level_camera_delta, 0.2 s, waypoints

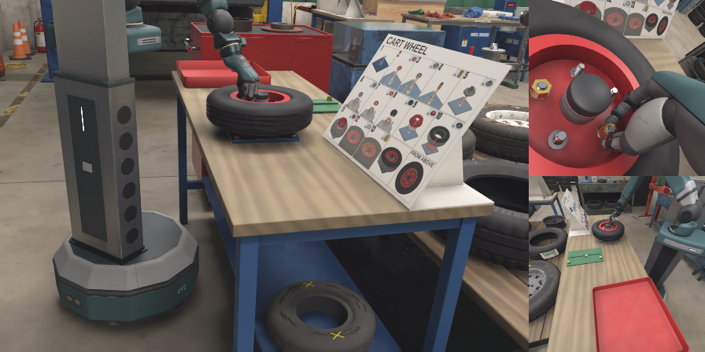R -38 363 1418, -4 99 11, 69 11 -71, 2, tips 11 34 125, 20 58 125, 7 44 70. Base. Camera 1261, 2 39 92, 100 -5 0

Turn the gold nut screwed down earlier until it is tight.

R500500500500500500498t509518493i499486494m500500500
